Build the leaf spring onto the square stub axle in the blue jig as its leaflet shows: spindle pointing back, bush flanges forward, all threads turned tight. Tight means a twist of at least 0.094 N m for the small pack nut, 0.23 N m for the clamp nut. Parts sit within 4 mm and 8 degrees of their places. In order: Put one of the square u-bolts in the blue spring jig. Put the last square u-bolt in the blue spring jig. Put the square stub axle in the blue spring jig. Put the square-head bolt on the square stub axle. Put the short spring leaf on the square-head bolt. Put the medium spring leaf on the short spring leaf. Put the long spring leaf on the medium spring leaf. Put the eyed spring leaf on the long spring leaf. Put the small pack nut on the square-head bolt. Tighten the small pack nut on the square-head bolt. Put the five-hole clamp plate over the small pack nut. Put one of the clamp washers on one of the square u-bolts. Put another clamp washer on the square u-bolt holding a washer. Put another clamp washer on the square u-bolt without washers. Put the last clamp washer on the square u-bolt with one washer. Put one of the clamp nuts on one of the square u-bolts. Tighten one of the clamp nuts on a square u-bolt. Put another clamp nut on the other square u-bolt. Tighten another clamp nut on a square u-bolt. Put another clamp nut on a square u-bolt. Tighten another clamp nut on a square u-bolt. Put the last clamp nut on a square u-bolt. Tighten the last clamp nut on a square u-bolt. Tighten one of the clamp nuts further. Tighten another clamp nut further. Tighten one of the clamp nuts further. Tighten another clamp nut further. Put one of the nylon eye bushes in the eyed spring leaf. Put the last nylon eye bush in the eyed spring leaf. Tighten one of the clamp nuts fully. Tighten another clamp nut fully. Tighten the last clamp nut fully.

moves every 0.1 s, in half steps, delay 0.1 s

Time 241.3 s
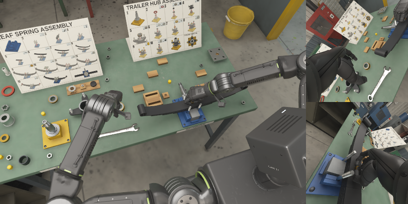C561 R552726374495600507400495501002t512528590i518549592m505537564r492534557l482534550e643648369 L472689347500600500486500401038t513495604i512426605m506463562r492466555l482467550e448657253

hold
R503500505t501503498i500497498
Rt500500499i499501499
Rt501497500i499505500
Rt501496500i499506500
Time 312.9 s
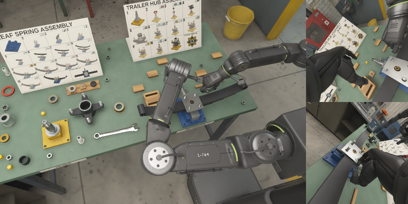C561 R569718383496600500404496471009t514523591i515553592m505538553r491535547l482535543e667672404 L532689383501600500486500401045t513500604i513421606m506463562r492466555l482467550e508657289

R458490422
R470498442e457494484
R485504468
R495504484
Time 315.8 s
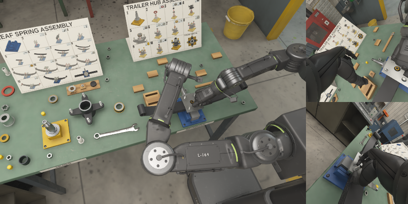C561 R561724369494600502405495471009t514523591i515553592m505538553r491536547l482535543e655674400 L532689383501600500486500401045t513500604i513421606m506463562r492466555l482467550e508657289

Rt500496500i500503500
Rt499493501i499507500m500500501r500499501l500499501
Rm500499505r500500503
Rt500495500m500498506r500499504l500498504
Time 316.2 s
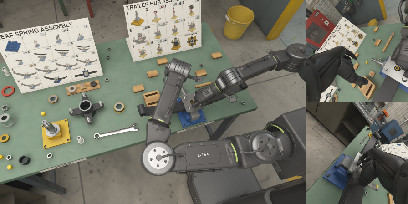C561 R560724369494600502405495471015t513519591i515556592m505538553r491536547l482535543e655674400 L532689383501600500486500401045t513500604i513421606m506463562r492466555l482467550e508657289

Rt501500500m500499506r500497504
Rt501502499m500500505r500498505l500500504
Rt501503500m500501504l501500503
Rr500501503l501500503
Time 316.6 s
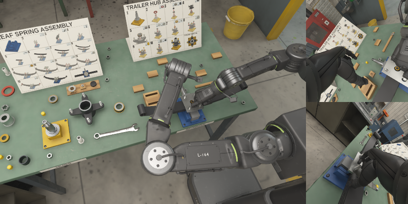C561 R561724369494600502405495471019t514516591i514560592m505536559r491533552l481533547e655674400 L532689383501600500486500401045t513500604i513421606m506463562r492466555l482467550e508657289

Rt500501500m500500503r500500502l501499502
Rr500500501l500500501
Rl500500501
R504496499
R510480507
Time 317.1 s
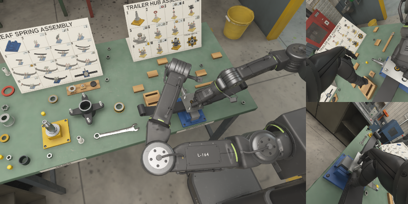C561 R561724369494600502405495471018t514518591i514560592m505536563r492534555l482533550e655674400 L532689383501600500486500401045t513500604i513421606m506463562r492466555l482467550e508657289

R521464521i500501500
R541460551m500500499
R561470578
R577486596498500499500
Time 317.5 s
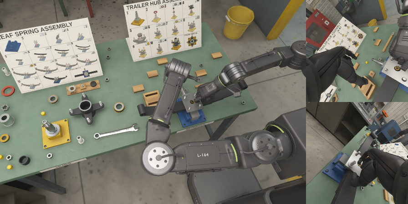C561 R565719375494600502405495471018t514518591i514561592m505537563r492534555l482533550e659672402 L532689383501600500486500401045t513500604i513421606m506463562r492466555l482467550e508657289

R583496604e592500521
R584504606e586502514
R584508606498498499500e583502509
R584508606e578508504
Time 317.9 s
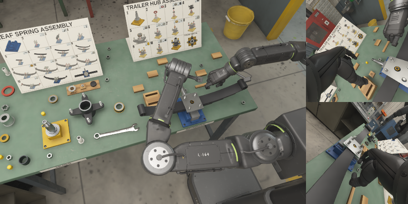C561 R579719393494600501405495470018t514518591i514561592m505537563r492534555l482533550e675671406 L532689383501600500486500401045t513500604i513421606m506463562r492466555l482467550e508657289

R584512606498500499500
R581526603499500497500
R575546595
R559570573499500497500
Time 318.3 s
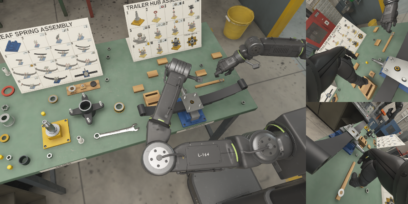C561 R593722411494600500405495470018t514518591i514561592m505537563r492534555l482533550e689674406 L532689383501600500486500401045t513500604i513421606m506463562r492466555l482467550e508657289

R541584549
R522578524
R512560510500500500500
R506538502
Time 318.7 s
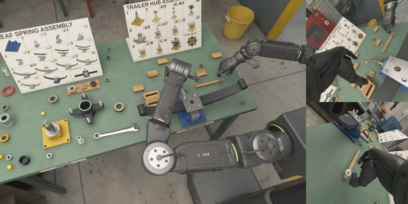C561 R600736420495600499405495470018t514518591i514561592m505537563r492534555l482533550e692681404 L532689383501600500486500401045t513500604i513421606m506463562r492466555l482467550e508657289

R503520499e494502500
Re496498501
hold
R503500499
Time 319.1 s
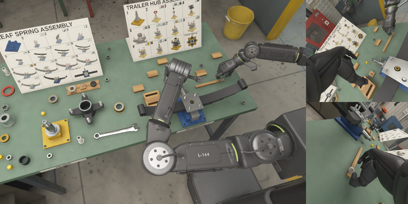C561 R600740420495600499405495470018t514518591i514561592m505537563r492534555l482533550e692683403 L532689383501600500486500401045t513500604i513421606m506463562r492466555l482467550e508657289

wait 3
R501510498
R501520498
R501526498
R501524498
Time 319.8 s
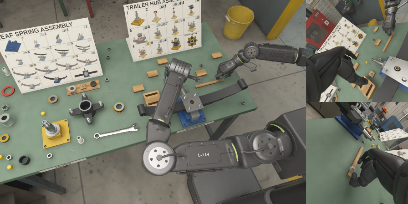C561 R600741420495600499405495470018t514518591i514561592m505537563r492534555l482533550e691684403 L532689383501600500486500401045t513500604i513421606m506463562r492466555l482467550e508657289

hold
hold
R503500499
hold
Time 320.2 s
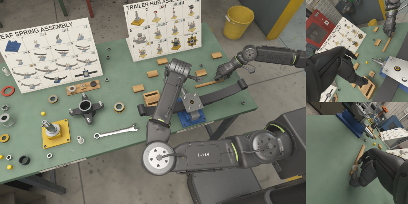C561 R600745420495600499405495470018t514518591i514561592m505537563r492534555l482533550e690686402 L532689383501600500486500401045t513500604i513421606m506463562r492466555l482467550e508657289

hold
R503500499
hold
R503502499
R503502499
R503502499
R501502498
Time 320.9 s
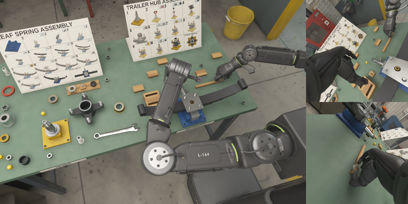C561 R600745420495600499405495470018t514518591i514561592m505537563r492534555l482533550e690686402 L532689383501600500486500401045t513500604i513421606m506463562r492466555l482467550e508657289

Rt501505500i501495500
hold
R503502499i501495500
Rt500503500i500495500
Ri500495500
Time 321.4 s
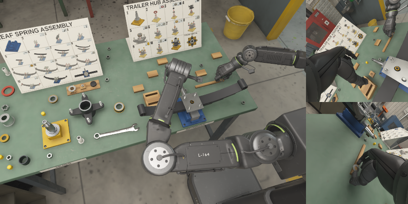C561 R600745420495600499405495470012t514522590i515557592m505537563r492534555l482533550e690687402 L532689383501600500486500401045t513500604i513421606m506463562r492466555l482467550e508657289

Ri500495500
Rt500502500i500495500
Rt500500499i500498499
R503500499t500503499i501496498m500500498r500500498l500500498
Rm500500497
Rt500504499i501495498r500500497l501500498
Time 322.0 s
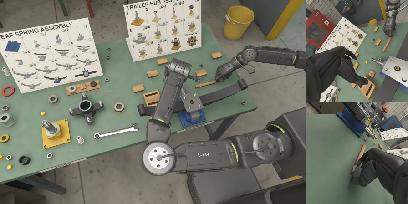C561 R600745420495600499405495470009t514523590i515553592m505536562r492534555l482533549e690687402 L532689383501600500486500401045t513500604i513421606m506463562r492466555l482467550e508657289

R503502499m500500497l501500498
hold
Rm500500497r500500498l500500498
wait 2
R501496498m500501498r500501498l500501499
R501492498
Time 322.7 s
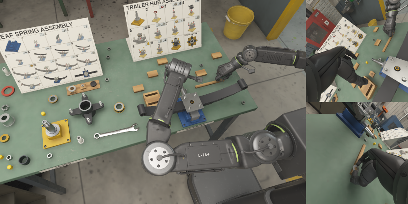C561 R600745420495600499405495470009t514523590i515553592m505536557r492533551l482533546e690687402 L532689383501600500486500401045t513500604i513421606m506463562r492466555l482467550e508657289

R501484498
R503478499t500504498i501494497m500500499r500501499l500501499
R503478497
R504482499m500500498r500501498l500501498
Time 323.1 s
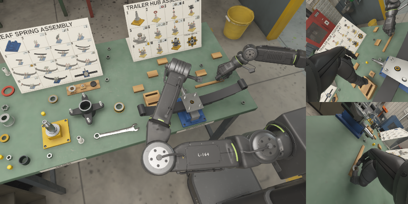C561 R600744420495600499405495470009t514523591i515553592m505538555r492534550l482534545e691686402 L532689383501600500486500401045t513500604i513421606m506463562r492466555l482467550e508657289

R503488499
hold
hold
hold
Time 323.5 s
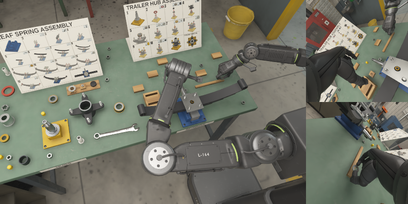C561 R600741420495600499405495470009t514523591i515553592m505537553r492535548l482535543e691685403 L532689383501600500486500401045t513500604i513421606m506463562r492466555l482467550e508657289

hold
R503474499
R501448496
R493416487
R479402473e493450515
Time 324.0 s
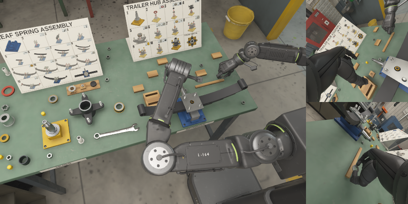C561 R600737420495600499405495470009t514523591i515553592m505537553r492535548l482535543e692683403 L532689383501600500486500401045t513500604i513421606m506463562r492466555l482467550e508657289

R459406451e474450515
R438422430e458456512
R423450413
R414472406
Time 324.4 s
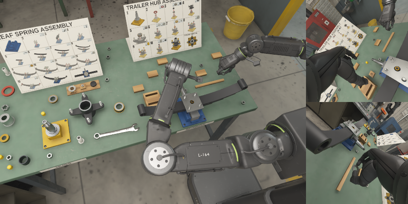C561 R593722413495600499405495470009t514523591i515553592m505537553r492535548l482535543e689674406 L532689383501600500486500401045t513500604i513421606m506463562r492466555l482467550e508657289

R414484401500500500500
R412490399
R412490399500500500500e406484487
R412490401
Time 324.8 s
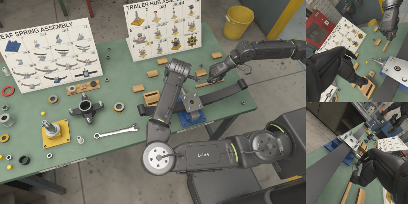C561 R577718396496600499405496470009t514523591i515553592m505537553r492535548l482535543e675672406 L532689383501600500486500401045t513500604i513421606m506463562r492466555l482467550e508657289

R412490401
R412490401
R419494405500502500500
R428496415
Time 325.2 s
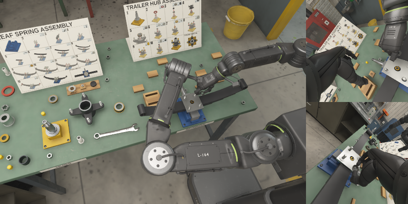C561 R561716379496600499405496470009t514523591i515553592m505537553r492535548l482535543e657669402 L532689383500600500486500401045t513500604i513421606m506463562r492466555l482467550e508657289

R443502434
R460504454501500503500
R479506474e472498483
R492506487
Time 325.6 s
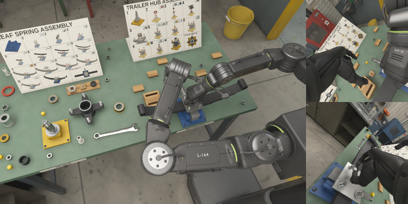C561 R549716366497600499404497471009t514523591i515553592m505537553r492535548l482535543e645670395 L532689383501600500486500401045t513500604i513421606m506463562r492466555l482467550e508657289

hold
hold
R503500499
hold
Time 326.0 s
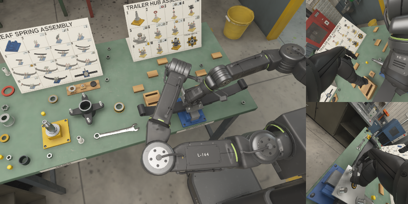C561 R548717365496600499405496471009t514523591i515553592m505537553r492535548l482535543e643669394 L532689383501600500486500401045t513500604i513421606m506463562r492466555l482467550e508657289

hold
R502502501498500493500
R501504503495500488500
R502506501495498490500
R503508499
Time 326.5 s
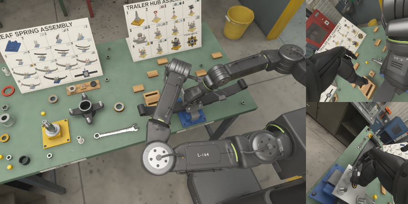C561 R548718365500600498404499471009t514523591i515553592m505537553r492535548l482535543e642669393 L532689383501600500486500401045t513500604i513421606m506463562r492466555l482467550e508657289

R503512499
R503516499
R503518499
R503518499e497520495
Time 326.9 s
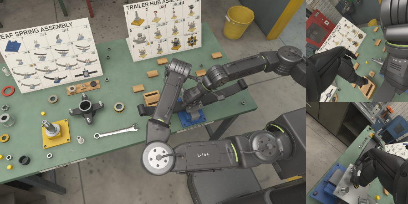C561 R548721365502600496405501470009t514523591i515553592m505537553r492535548l482535543e641671393 L532689383501600500486500401045t513500604i513421606m506463562r492466555l482467550e508657289

R503516499e500528494
R503512499e500526494
R503508499e499516496
R503504499i500496499r500501499e499508497
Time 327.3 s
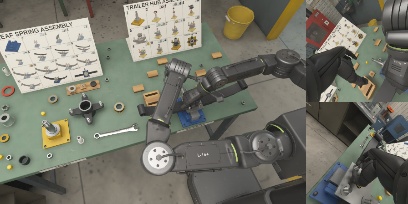C561 R548724365502600497405501470009t514523591i515553592m505537553r492535548l482535543e641675392 L532689383501600500486500401045t513500604i513421606m506463562r492466555l482467550e508657289

Rt500501499i500499499r500501500e497506497
Rt500499500i500501500r500499500
Rt500498500i500501500r500499500
Rt500497500i500502500
